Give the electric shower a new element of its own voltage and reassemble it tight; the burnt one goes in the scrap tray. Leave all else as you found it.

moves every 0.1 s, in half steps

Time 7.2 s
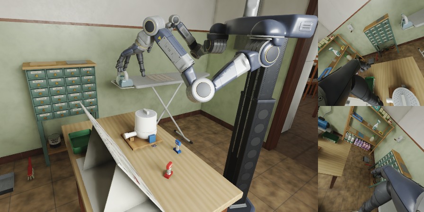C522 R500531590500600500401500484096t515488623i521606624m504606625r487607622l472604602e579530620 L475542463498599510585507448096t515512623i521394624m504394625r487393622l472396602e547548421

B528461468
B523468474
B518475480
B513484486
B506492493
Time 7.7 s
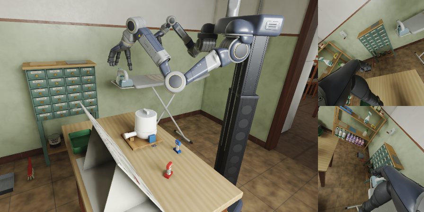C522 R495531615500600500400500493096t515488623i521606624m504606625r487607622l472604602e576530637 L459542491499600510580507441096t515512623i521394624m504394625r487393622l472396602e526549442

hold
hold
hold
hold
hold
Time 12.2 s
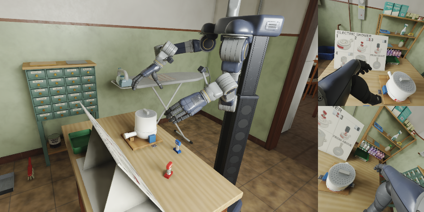C522 R494572484500600501405500469096t515472614i521622614m504623615r487623611l472616593e509530570 L527577430448572547567500574080t515501625i521406625m504406625r488405622l472404606e603583483

R502540404e504512414
R501538408499496501500e508510418
R500534424499496501500e510508433
R501524443499496501500
R500512470 L501498501
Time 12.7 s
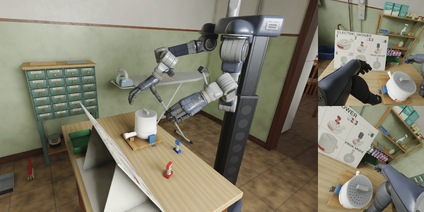C522 R494582461500600501406500465096t515472614i521622614m504623615r487623611l472616593e511533549 L527577430449572547567500574080t515501625i521406625m504406625r488405622l472404606e603583483

R500502492
hold
hold
hold
hold
hold
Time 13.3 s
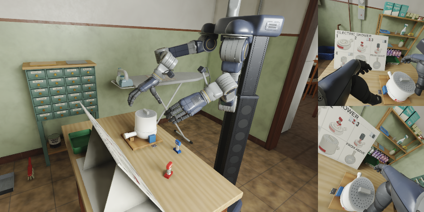C522 R494582460500600500406500465096t515472614i521622614m504623615r487623611l472616593e512533548 L527577430449572547567500574080t515501625i521406625m504406625r488405622l472404606e603583483

R503498503 L503498503
hold
R503498503
R503498503
hold
R503504503t500501500m500499500r500498502l500501499
R503522503t500506503i500497501m500498501
R502542504499500499500t500501500i500500501m500499500
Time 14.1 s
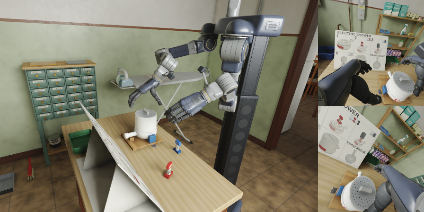C522 R494586460500600500406500465096t515475615i521620614m504622615r487621613l472616593e512534548 L527577430449572547567500574080t515501625i521406625m504406625r488405622l472404606e603583483

R502554504t500507503i500497502m500498501
R502554504t500498499i500501499m500500501e507522501 L503498503
R503546503i500499500m500499501e506516500
R503532500
R501516501i500500501
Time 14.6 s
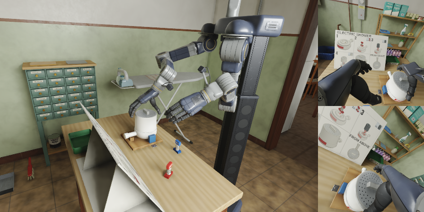C522 R494598460500600500406500465096t515474615i521620615m504621616r488621613l472616593e514540549 L527577430449572547567500574080t515501625i521406625m504406625r488405622l472404607e603583483

hold
hold
hold
Rt500504502i500494504m500495504r500493504l500494505
Rt500512507i500487508m500488508r500487508l500489509
Ri500487508r500488508l500489508
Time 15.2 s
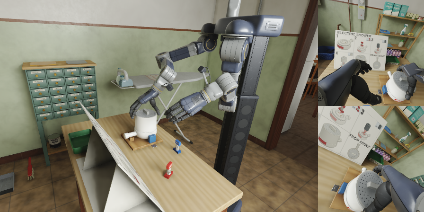C522 R494598460500600500406500465096t515479618i521612621m504613622r488613618l472608600e514540549 L527577430449572547567500574080t515501625i521406625m504406625r488405622l472404607e603583483

Rt500509505i500488506m500487505r500489505l500492505
Rt501503501i500499500m500501499r500498501l500499500
Rt501514503i500491502m500500498
Rt502528505i499484503m500497499
Rt502532506i499482504m500493501
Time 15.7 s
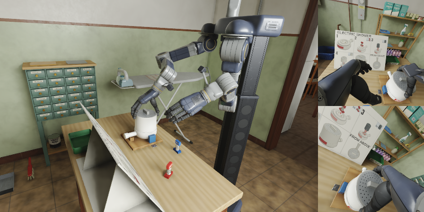C522 R495598460500600500406500465096t514487621i521608622m504608622r487608621l472605601e514540549 L527577430449572547567500574080t515501625i521406625m504406625r488405622l472404606e603583483

R499500501500498500500i499478506m500489503r500498501l500499501
R497500500500490500500t501532503i499477506m500488503r500495501l500497502
R500500500500482500500
R500502500500476500500m501491501
R500502500501468499500t496531502m502490501
